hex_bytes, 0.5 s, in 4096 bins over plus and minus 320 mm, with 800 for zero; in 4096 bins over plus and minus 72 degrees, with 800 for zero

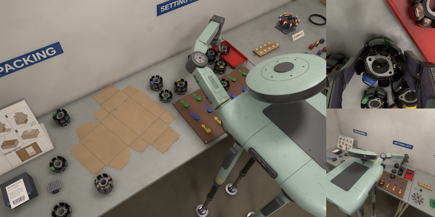R 315 1158 1264, 0 100 0, 99 0 -12, 81. Base. Camera 1225, 0 82 58, 100 0 0

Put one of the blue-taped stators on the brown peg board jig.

7039767398007FEA62676800800800
